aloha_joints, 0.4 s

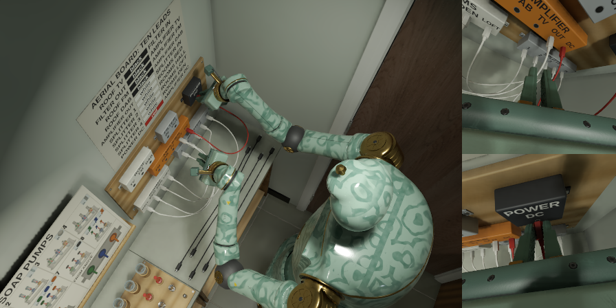R joints 56 2 -6 90 44 -120 46, 655 -217 397, 69 1 -72, 2 -100 1, 14. L joints 50 5 -50 102 42 -98 105, 556 -39 328, 73 -31 -61, 5 -86 50, 8. Torso joints 396. Base. Camera 171 392 1593, 22 -36 -91, -87 -49 -2
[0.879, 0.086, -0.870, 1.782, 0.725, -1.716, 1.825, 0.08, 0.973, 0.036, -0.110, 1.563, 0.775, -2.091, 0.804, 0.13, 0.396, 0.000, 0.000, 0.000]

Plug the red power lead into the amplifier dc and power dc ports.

[0.885, 0.085, -0.869, 1.763, 0.726, -1.701, 1.816, 0.08, 0.999, 0.055, -0.135, 1.484, 0.744, -1.997, 0.775, 0.00, 0.396, 0.000, 0.000, 0.000]
